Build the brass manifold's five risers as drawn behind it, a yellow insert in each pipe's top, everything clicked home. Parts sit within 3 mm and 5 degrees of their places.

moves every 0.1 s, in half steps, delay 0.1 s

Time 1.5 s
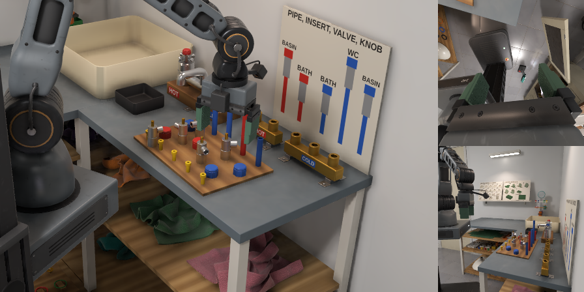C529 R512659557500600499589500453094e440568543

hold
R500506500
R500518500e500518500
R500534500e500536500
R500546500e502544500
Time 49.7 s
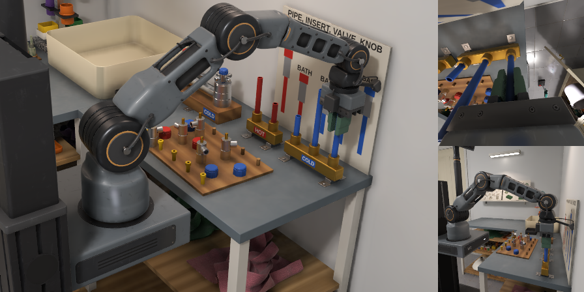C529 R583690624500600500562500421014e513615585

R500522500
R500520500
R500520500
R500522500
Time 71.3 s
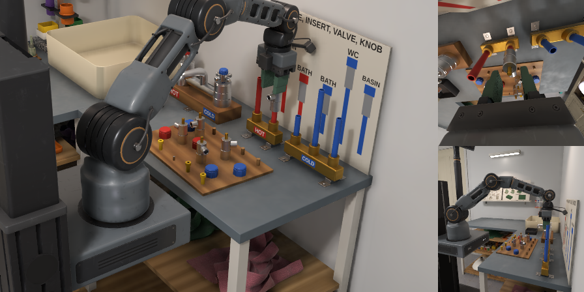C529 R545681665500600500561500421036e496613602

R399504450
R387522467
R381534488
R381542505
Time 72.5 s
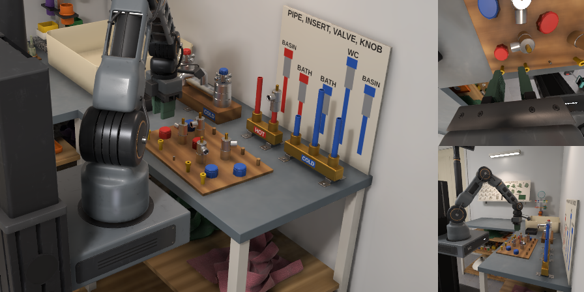C529 R472704663500600500561500421028e465598599

R457544509500498500500
R477532505
R492520501
R500512500
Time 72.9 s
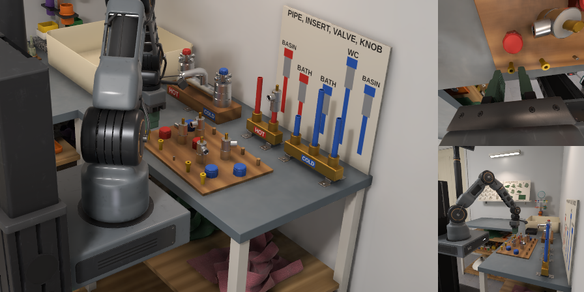C529 R464712665501600500562500421028e460602605

R500508500
hold
hold
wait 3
R502506498
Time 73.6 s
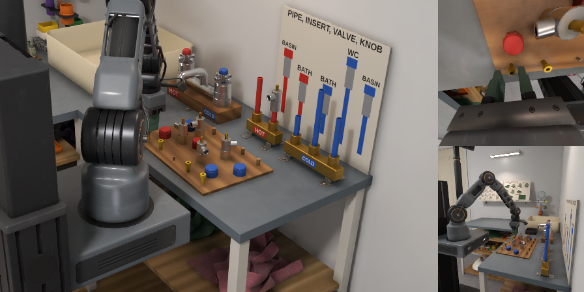C529 R464713665500600500562500421028e460603606

R502514498
R502516500
R502514500500500500481
R500508500
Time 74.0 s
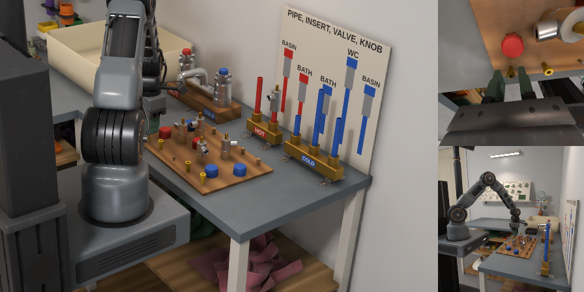C529 R464716665500600500562500421028e461604607

hold
R500500500
hold
hold
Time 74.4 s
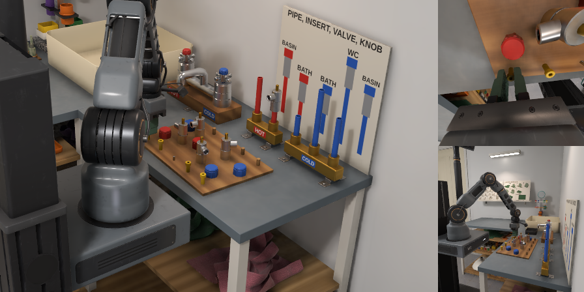C529 R464717665500600500562500421015e461605608

R500498500
R500484500500500500494
R502464500
R510436501
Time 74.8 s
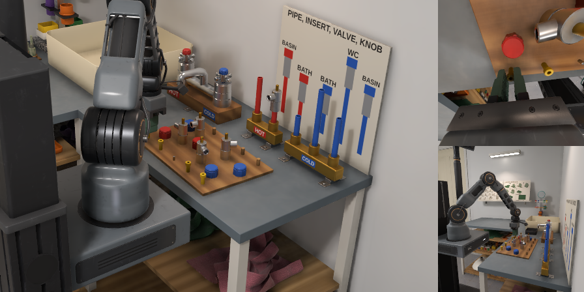C529 R464714665500600500562500421014e461604607

R523414507
R557412514
R590422522
R612436527
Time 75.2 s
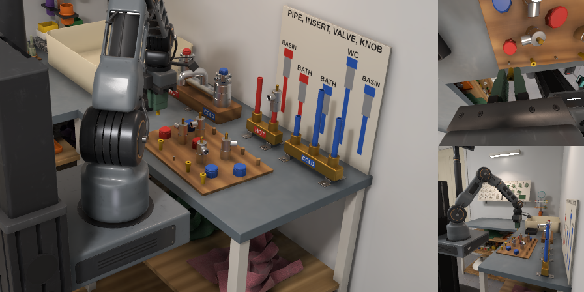C529 R474697667500600500562500421014e463598600

R618446527500500500500
R622454528
R622456528
R622456528
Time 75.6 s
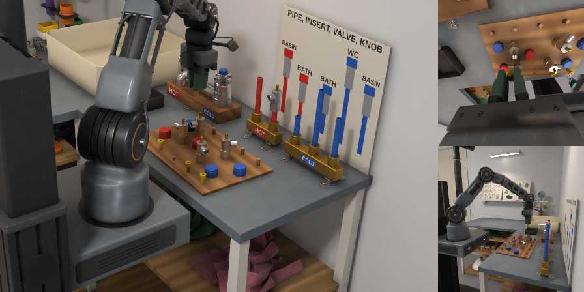C529 R500685673499600500562500421014e473600600

R620456528
R614462527
R604468524
R586476522
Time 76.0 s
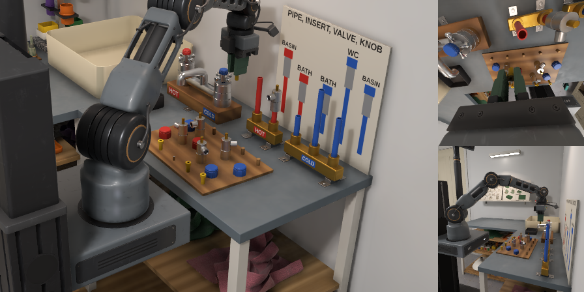C529 R525675679499600500561500421014e484609605

R566486518
R541498511
R520506504
R506506503
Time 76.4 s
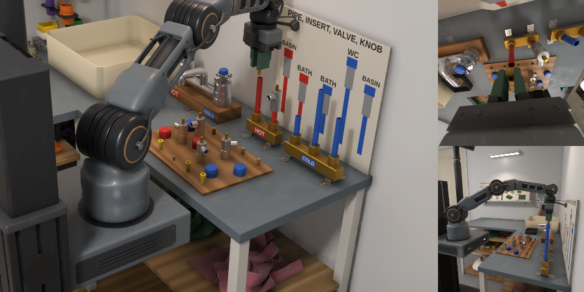C529 R538673682500600500561500421014e493621610

R500506502
R500504502
R500502500
hold
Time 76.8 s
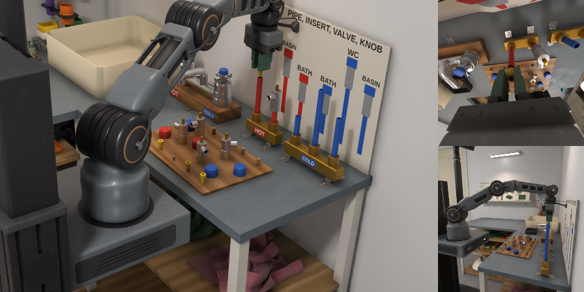C529 R538674682500600500561500421014e493622611

hold
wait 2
R500502500
R502504498
R502508498
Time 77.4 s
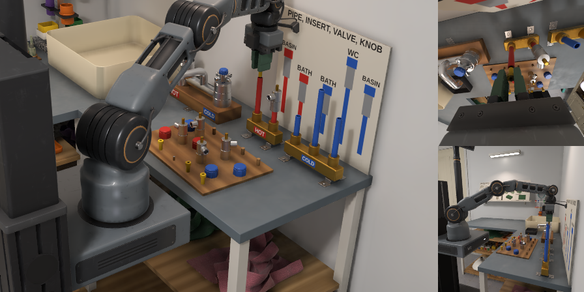C529 R538674682500600500561500421014e493622611

R500510498
R498512500
R500512500
R500516500
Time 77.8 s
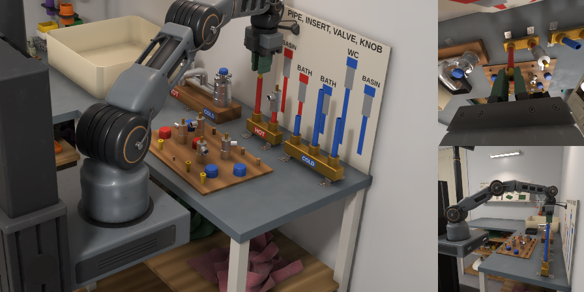C529 R539676682500600500561500421014e493622611

R500520500
R500522500
R500524500
R500520500500500500511
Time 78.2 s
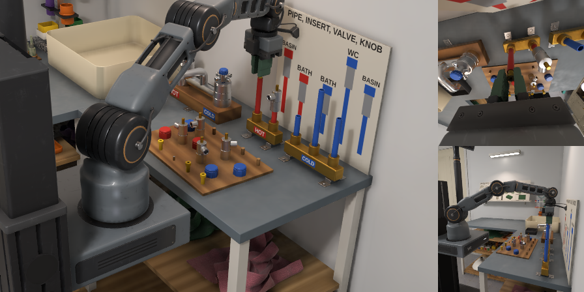C529 R539678682500600500561500421014e494622611

hold
hold
R500510500
hold
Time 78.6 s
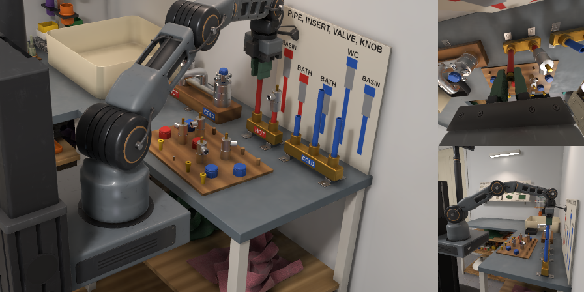C529 R539680682500600500561500421020e494622611

hold
hold
hold
R496488498
R491476493
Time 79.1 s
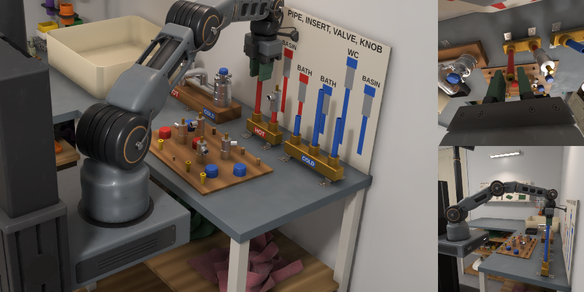C529 R539680682500600500561500421025e494622611

R470476477502502496500
R448484462505506494514
R425496451505508493500
R415514450507508491500
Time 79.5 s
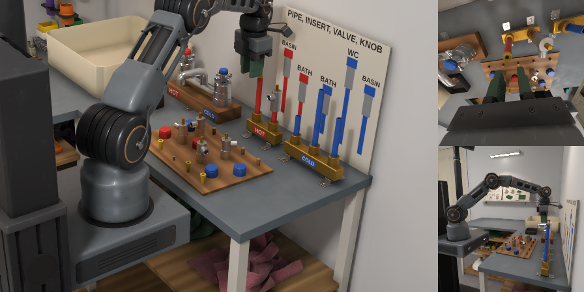C529 R530676676503600503559500419025e488611605

R407542467507510489500
R407564487507512489500
R419572503505510489500
R435568509505508491500
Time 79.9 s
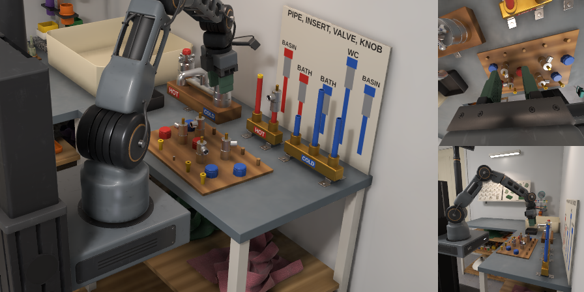C529 R508688671514599508552500415039e474599598

R451558509505506494500
R465548508502504496500
R481532504
R494518501
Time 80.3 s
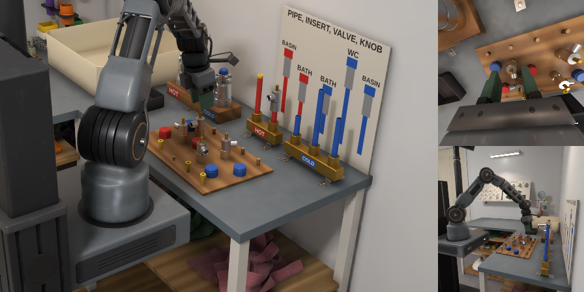C529 R500699672518598510549500413039e472600601

R500510500
R500508500
hold
hold
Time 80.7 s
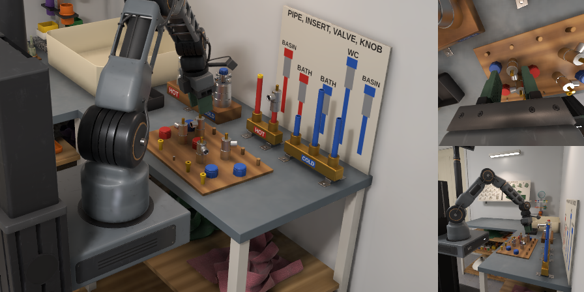C529 R500701673518598510549500413039e472602602

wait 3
R500510500
R500524500500498500500
R500544500500496500500
R500556498500496500500
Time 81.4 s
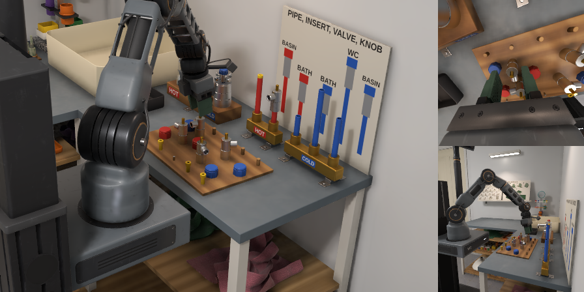C529 R500703673518598510550500413039e472603604

R500548498
R500530500500500500474
R500514500
hold
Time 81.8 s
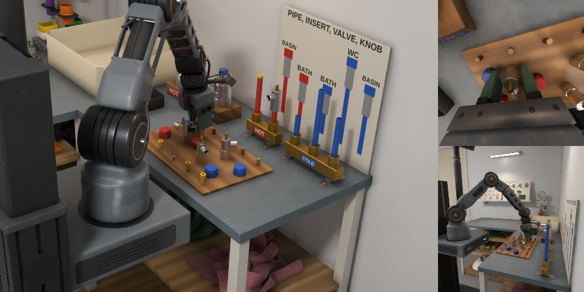C529 R500713672518598510551500414039e474607608

hold
hold
hold
R500498500
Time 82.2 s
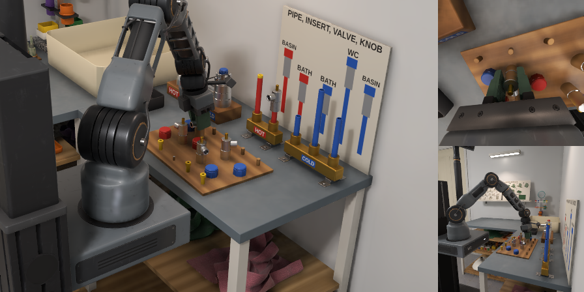C529 R500714672518598510551500414024e474607608

R500486500
R502470500
R508444501500498500500
R520420504500496500500
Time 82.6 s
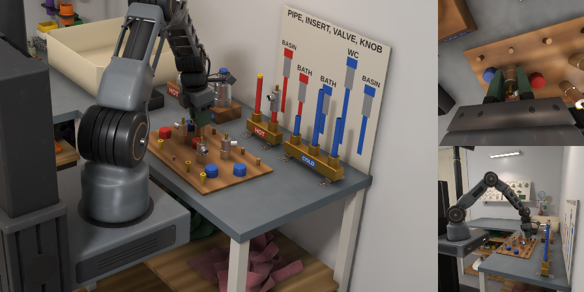C529 R500710673518598511551500414024e473606607

R537404510500494500500
R555402516500494500500
R570408520500492500500
R582416521500492498500
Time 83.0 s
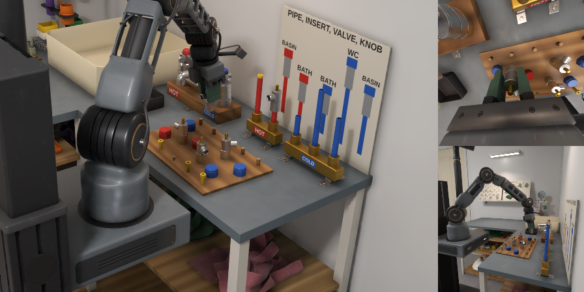C529 R508691675517598511554500416024e474600600

R586420522500494498500
R586426522500494500500
R578438521500494500500
R568452518500496500500
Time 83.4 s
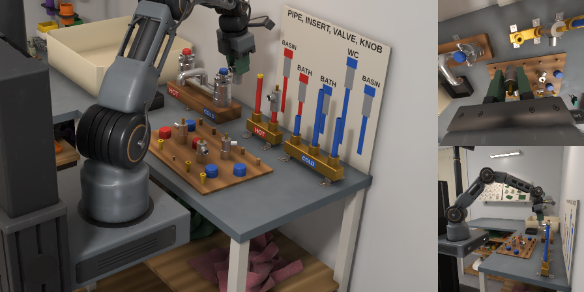C529 R526673679516598512559500419024e481603600

R553476514502496498500
R539498510
R521508506
R506510503500500500500
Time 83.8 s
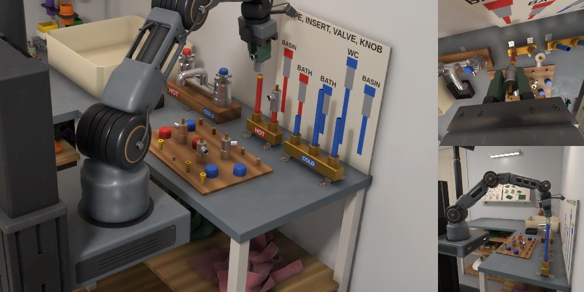C529 R538667682516598513561500421024e487609604

R500510500
hold
R500502500
hold
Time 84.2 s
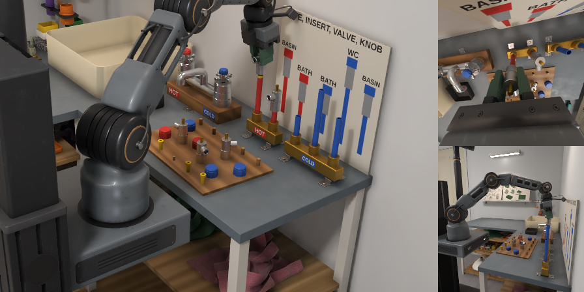C529 R539669683516598513561500421024e488610605

R500500500
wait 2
R500500498500504500500
R498504496500510500500
R498506498
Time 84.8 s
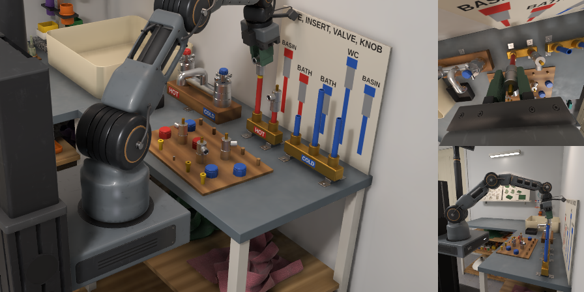C529 R539669683517598513559500420024e488610604

R500510500
R500516498
R500522498
R500522500
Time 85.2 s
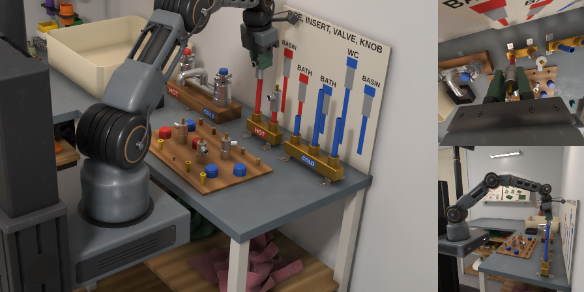C529 R539672682517598512558500418024e488610605

R500524500
R500526500
R500534500
R500538498
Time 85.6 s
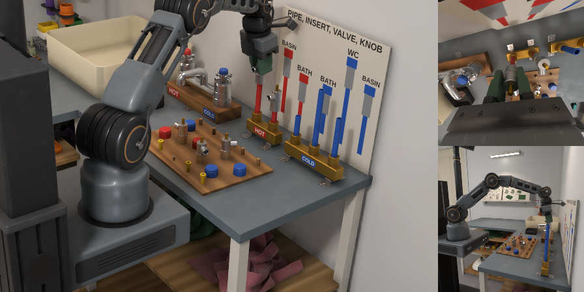C529 R539676683517598513558501418024e488611605

R502548500
R500522500
R498496498
R498490498
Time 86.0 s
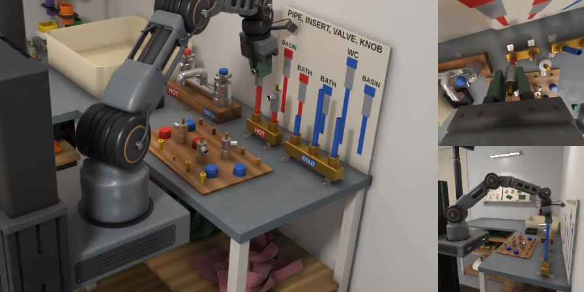C529 R539677683517598513558501418024e488611605

hold
hold
R498492498500500500512
hold
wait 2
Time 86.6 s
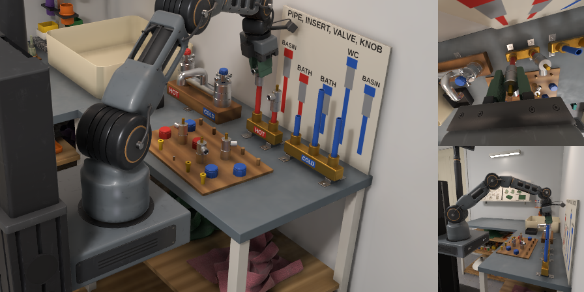C529 R539677682517598512558500418027e488611605

hold
hold
hold
R500496500
R500484500
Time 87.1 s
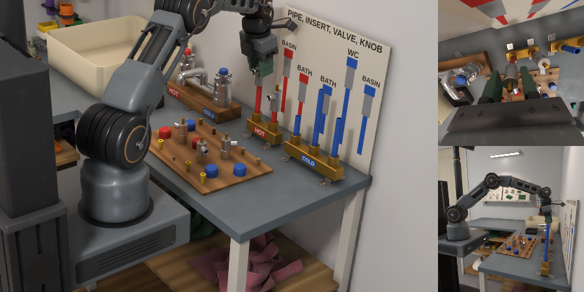C529 R539676682517598512558500418036e488611605

R498470498
R483452488498498502500
R465444474498494504492
R439460455498492504500
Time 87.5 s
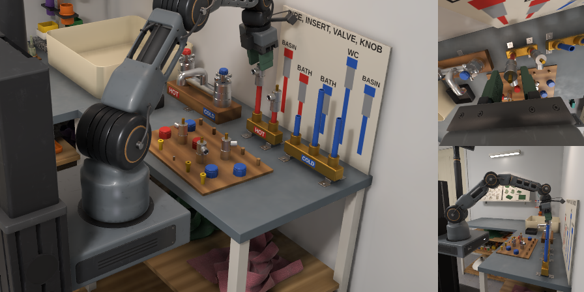C529 R538670681516598512558500419036e487608603

R416488440495490506500
R404522439493488507500
R402550445493488507500
R406568455493488507500
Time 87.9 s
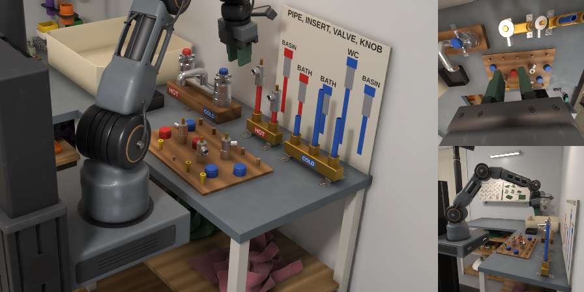C529 R521667670512599510564500424028e477596592

R408576461493488507500
R411582466493486507500
R413584468493486507500
R415584470493488507500
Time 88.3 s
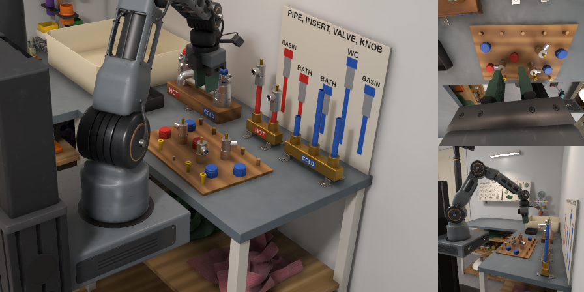C529 R500683661506600506572500430028e471592589

R417584470493490505500
R425576473495490506500
R436568477495492506500
R452556480496494504500
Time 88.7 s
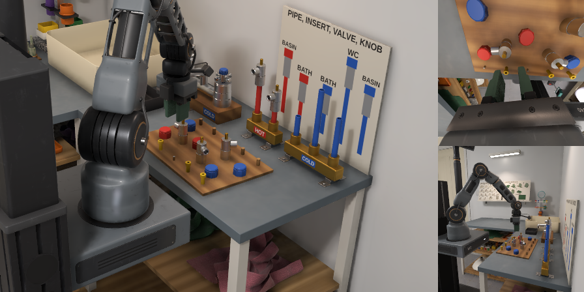C529 R482701654502600502578500437028e467594593

R465546488498496502500
R481530494
R492518497
R498508500
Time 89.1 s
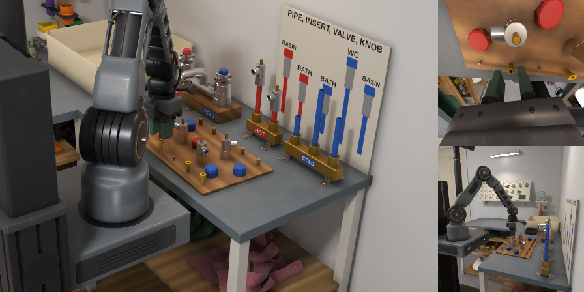C529 R474712651500600500580500439028e465597598

R500506500
hold
hold
hold
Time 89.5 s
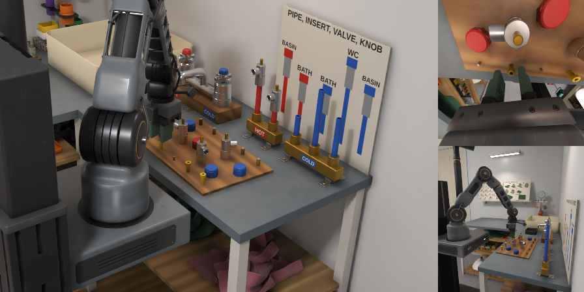C529 R474713651500600500579500439028e465598599

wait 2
R500506500
R500514500
R500516500
R500514500500498500481
R500508500
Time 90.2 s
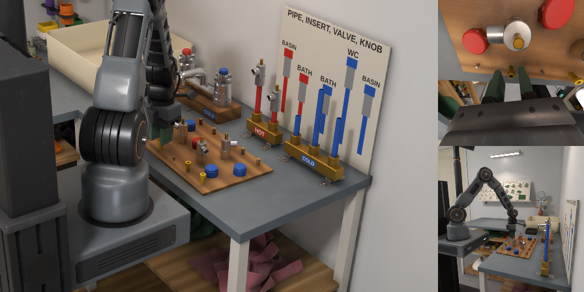C529 R474716651500600500579500439028e465599601

hold
hold
hold
hold
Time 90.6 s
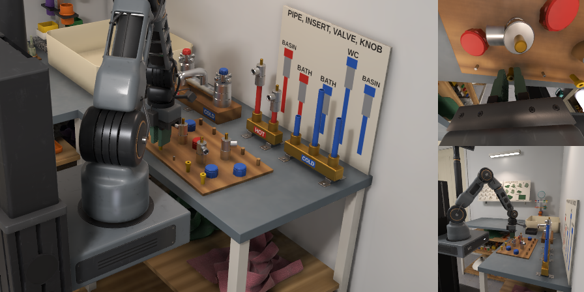C529 R474717651500600500580500440014e465599601

R500498500
R500486500500500500495
R502468500
R508442499500502500500
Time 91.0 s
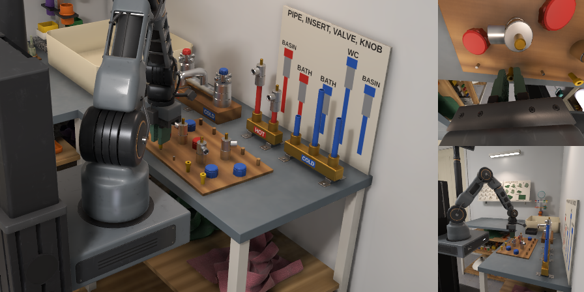C529 R474715651500600500580500440013e465599600

R522424499500504500500
R556426500500506500500
R590436502500508500500
R613452501500508500500
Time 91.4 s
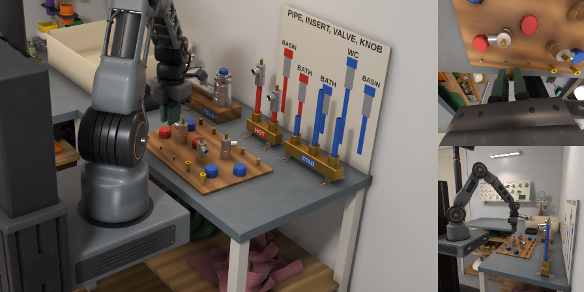C529 R483699651500600500578500437013e466593591

R621466500500510500500
R627476500498512500500
R629480500498512498500
R627480500500512498500
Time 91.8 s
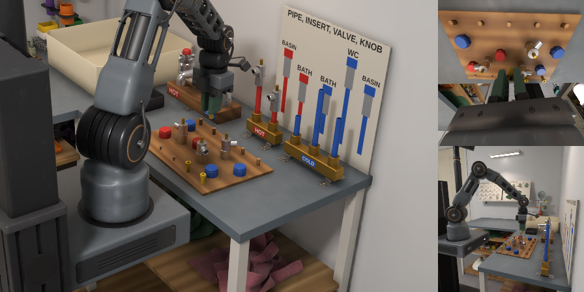C529 R510692651499600500572500431013e475594590

R627480500500510500500
R627480500500510500500
R625482500500510498500
R617484499500510498500
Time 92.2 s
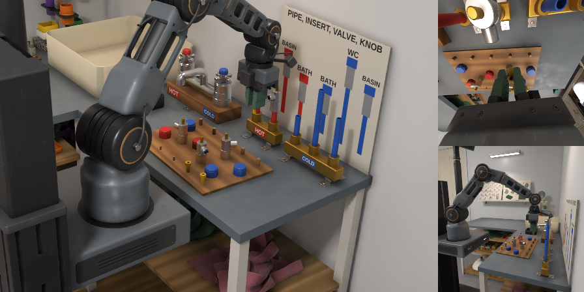C529 R537687651499600500566501425013e488600592

R605490500500508498500
R584496502500506498500
R564502501
R538506500500502500500
